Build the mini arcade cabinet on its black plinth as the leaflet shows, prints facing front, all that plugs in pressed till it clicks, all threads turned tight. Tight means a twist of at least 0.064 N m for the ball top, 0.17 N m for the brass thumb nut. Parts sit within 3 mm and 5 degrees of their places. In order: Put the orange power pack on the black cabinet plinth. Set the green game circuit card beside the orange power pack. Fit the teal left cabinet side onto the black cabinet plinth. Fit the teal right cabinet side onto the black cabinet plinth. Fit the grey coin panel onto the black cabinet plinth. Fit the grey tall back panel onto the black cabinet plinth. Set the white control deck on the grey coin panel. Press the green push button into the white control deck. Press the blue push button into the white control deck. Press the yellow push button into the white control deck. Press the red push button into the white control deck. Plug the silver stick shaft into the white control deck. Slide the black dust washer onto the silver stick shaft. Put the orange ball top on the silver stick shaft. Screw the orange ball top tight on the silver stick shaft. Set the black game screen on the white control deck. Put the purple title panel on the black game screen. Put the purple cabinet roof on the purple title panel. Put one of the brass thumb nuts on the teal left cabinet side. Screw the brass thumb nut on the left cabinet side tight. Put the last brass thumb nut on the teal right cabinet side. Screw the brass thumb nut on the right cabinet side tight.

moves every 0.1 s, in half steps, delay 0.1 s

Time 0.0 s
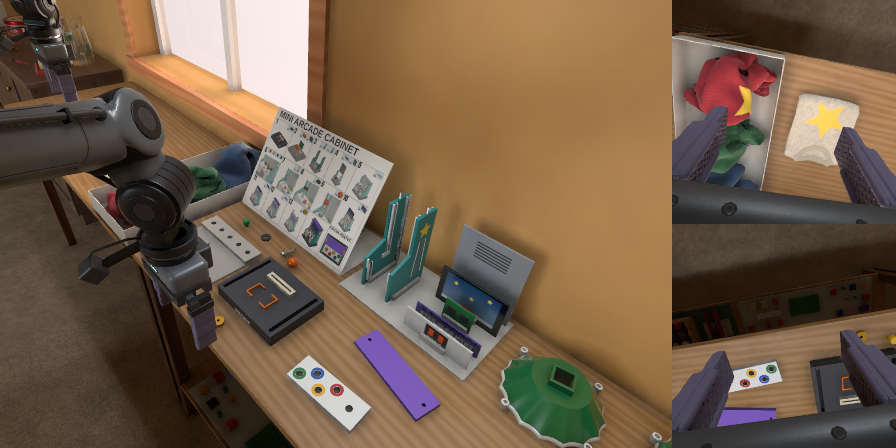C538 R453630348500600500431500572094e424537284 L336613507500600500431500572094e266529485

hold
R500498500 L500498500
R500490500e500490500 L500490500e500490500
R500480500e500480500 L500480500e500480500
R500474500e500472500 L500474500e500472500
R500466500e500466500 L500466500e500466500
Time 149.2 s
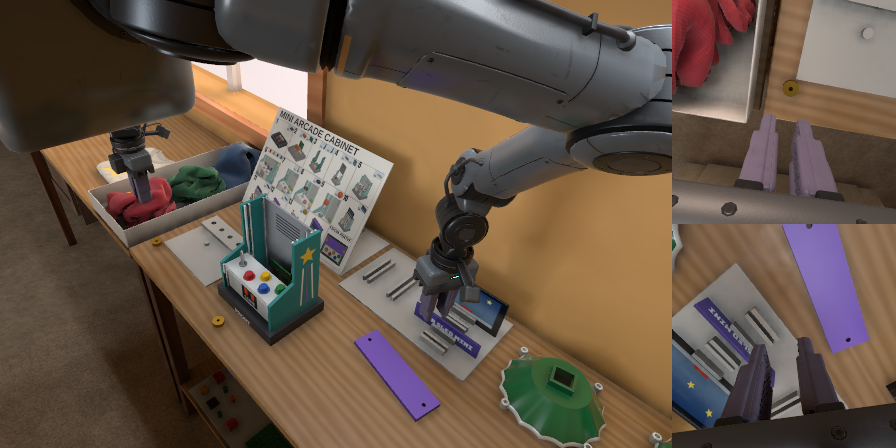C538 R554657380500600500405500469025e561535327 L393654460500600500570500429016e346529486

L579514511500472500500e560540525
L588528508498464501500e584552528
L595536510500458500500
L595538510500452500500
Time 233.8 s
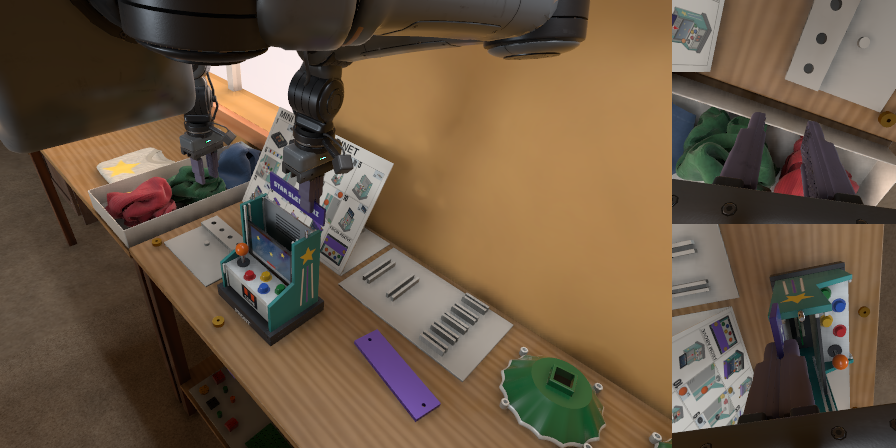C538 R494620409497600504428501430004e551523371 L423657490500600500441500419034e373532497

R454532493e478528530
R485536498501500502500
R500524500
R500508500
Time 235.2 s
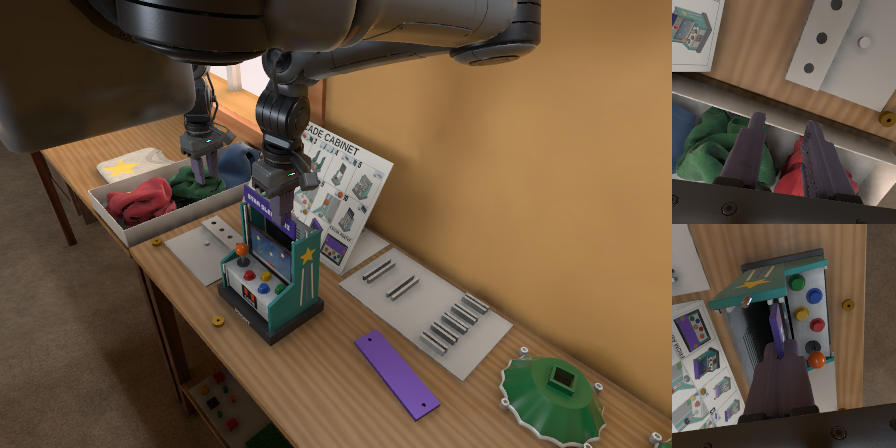C538 R481628408496600504428500430004e545530378 L423657490500600500441500419034e373532497

R503504497499500498500
R500504500496500495500
R500506500494500495500
R499508503494500495500
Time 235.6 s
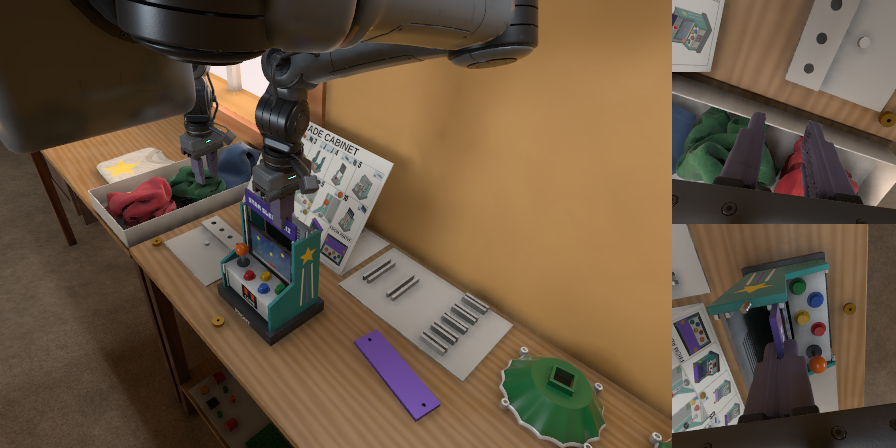C538 R481629407498600503428501430004e544531379 L423657490500600500441500419034e373532497

R498506501
hold
hold
R500510500
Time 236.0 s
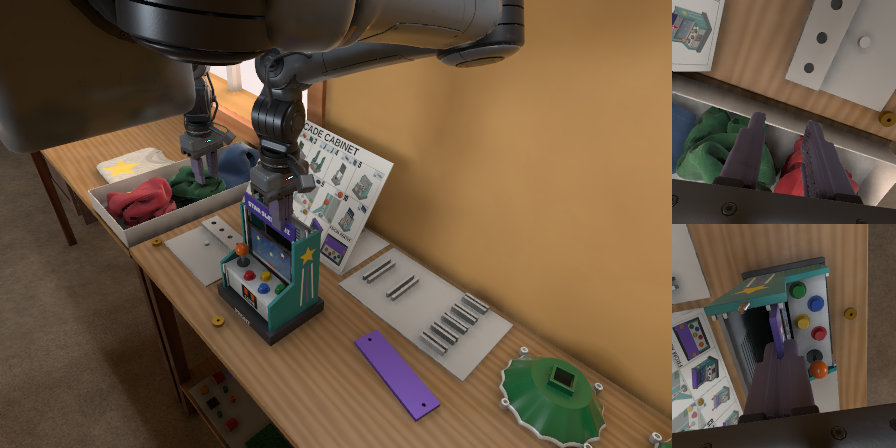C538 R481631407500600500428500430004e542531381 L423657490500600500441500419034e373532497

R500522500
R500526500
R500524500
R500522500
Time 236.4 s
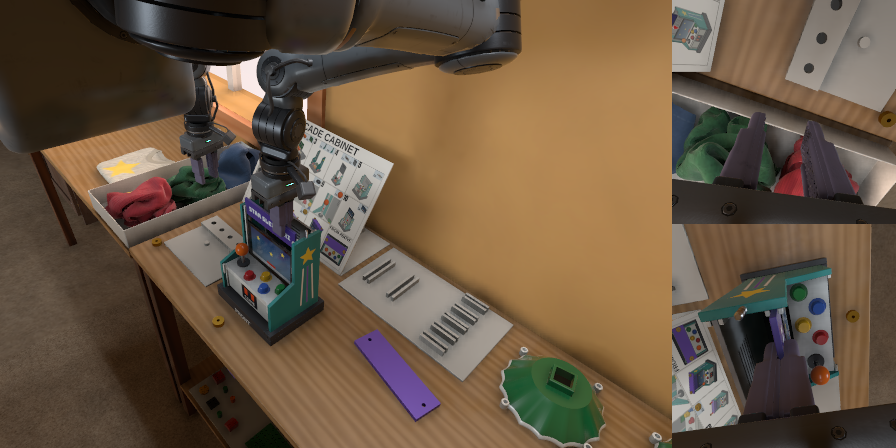C538 R481634407500600500428500430004e542534381 L423657490500600500441500419034e373532497

R500518500
R500512500
hold
R500500500
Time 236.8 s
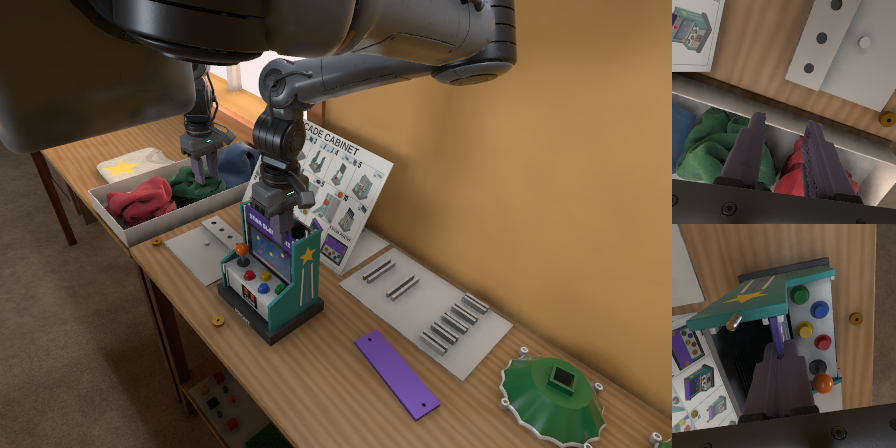C538 R481638407500600500428500430004e541537380 L423657490500600500441500419034e373532497

hold
R500500500500500500510
hold
hold
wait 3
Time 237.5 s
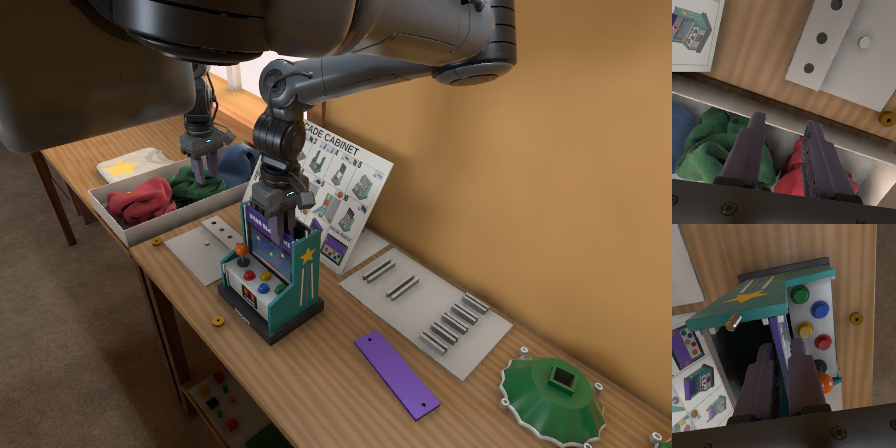C538 R481638407500600500428500430014e541537380 L423657490500600500441500419034e373532497

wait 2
R500472500500500500540e502476506
R503444497500500500540
R526442483500502500540
R549458464500502500534
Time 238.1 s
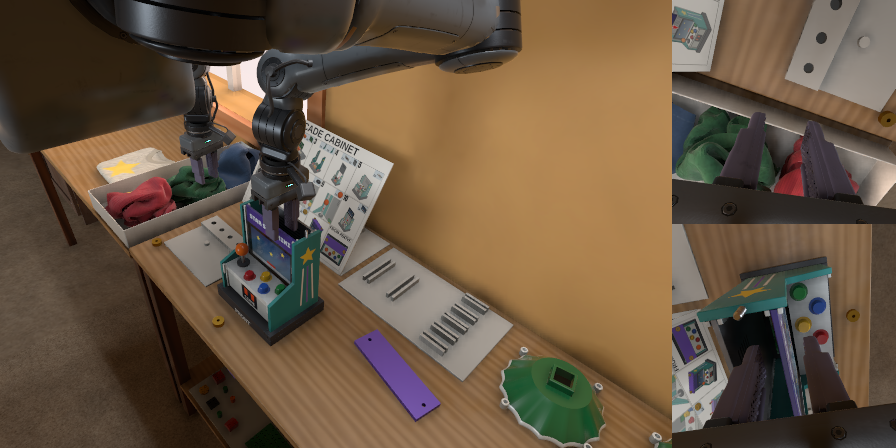C538 R481634407500600501428500430035e542532381 L423657490500600500441500419034e372532497

R570490449500504500500
R578522442500506500500
R580540440498506501500e544506407
R578544442498506501500e537506405
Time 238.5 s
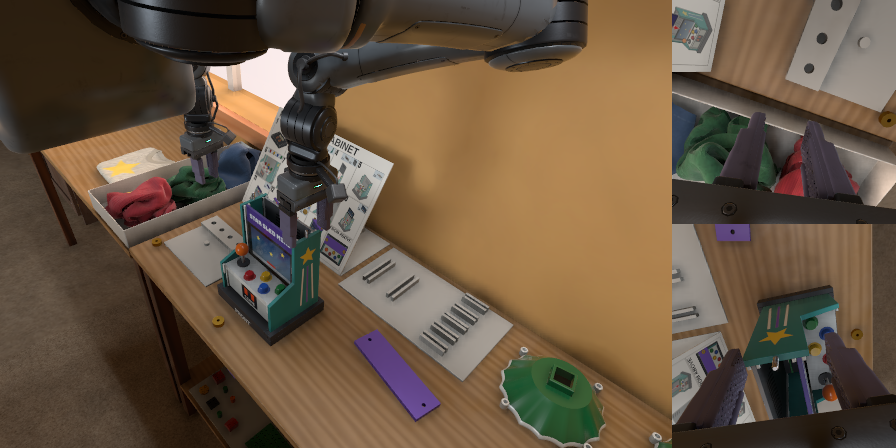C538 R495629397500600501426500433076e554528365 L423657490500600500441500419034e372532497

R579546444499506498500e532510402
R578548440499506498500e524510402
R576546443500508500500e515518395
R579544444500508500500e510518390
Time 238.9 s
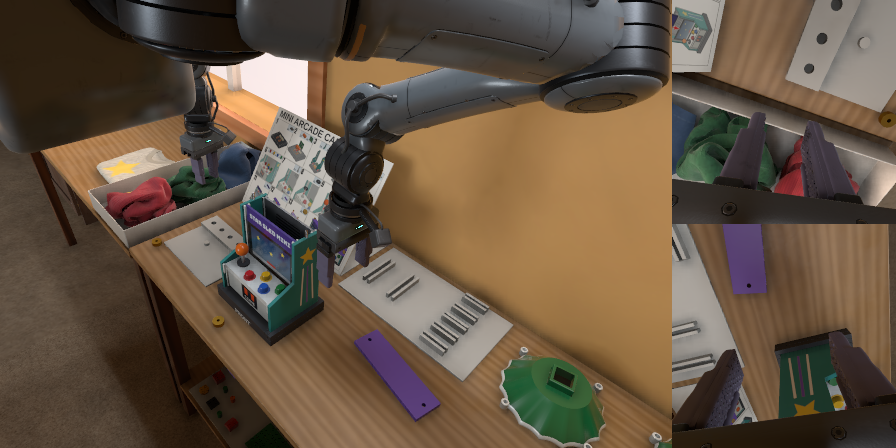C538 R513640384500600500423500436076e560530343 L423657490500600500441500419034e372532497

R578546442500508500500e501516401
R574550443502508499500e494518406
R571558446500506500500e489522426
R566566450499506498500e489522457
